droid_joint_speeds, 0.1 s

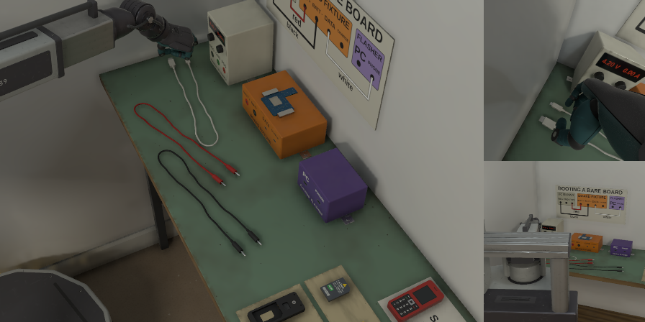R joints -6 80 127 -7 -44 39, 759 92 896, 4 28 -96, 91 -40 -8, 10, tips 17 27 104, 18 68 105, 6 37 87, -9 31 78, -18 32 70. Torso joints 702. Camera -9 -1044 1994, 44 50 -75, 74 -67 -1

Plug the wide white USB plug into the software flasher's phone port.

[-0.02, -0.07, -0.009, -0.04, 0.10, 0.21, 0.89, 0.000, 0.000, 0.000, 0.000, 0.000, 0.000, 0.000, 0.000, 0.000, 0.000, 0.000, 0.000, 0.000, 0.000, 0.000, -0.001]
